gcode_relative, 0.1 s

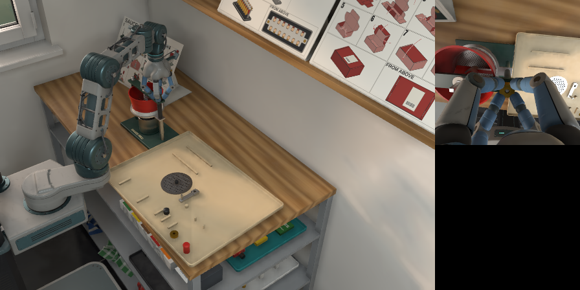R 583 119 232, 0 0 -100, -60 -80 0, 21, tips 0 -21 157, 20 0 156, 0 19 157, -20 0 157. Base. Camera -183 -1283 1263, 47 62 -63, 80 -60 1

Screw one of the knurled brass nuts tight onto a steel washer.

G91 G1 X-0.3 Y0.0 Z-0.1 A0.1 B0.0 C-4.8 S5.8
